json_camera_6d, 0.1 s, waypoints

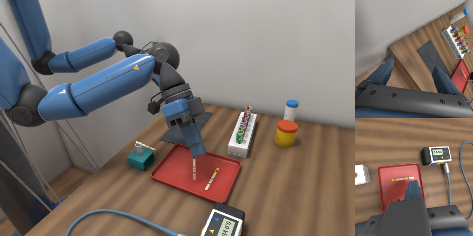R 48 74 514, 36 93 2, -47 20 -86, 0. L -52 -126 870, 67 71 19, 16 10 -98, 94. Camera 1227, -7 -86 -51
{"right": {"position": [0.048, 0.074, 0.514], "rotation": [0.808, -0.299, -0.507, -0.467, 0.198, -0.862], "gripper": 0.000}, "left": {"position": [-0.052, -0.126, 0.870], "rotation": [0.721, -0.692, 0.047, 0.162, 0.102, -0.982], "gripper": 0.094}}

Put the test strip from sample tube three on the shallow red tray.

{"right": {"position": [0.049, 0.075, 0.517], "rotation": [0.809, -0.299, -0.506, -0.466, 0.198, -0.862], "gripper": 0.000}, "left": {"position": [-0.052, -0.126, 0.870], "rotation": [0.721, -0.692, 0.047, 0.162, 0.102, -0.982], "gripper": 0.094}}
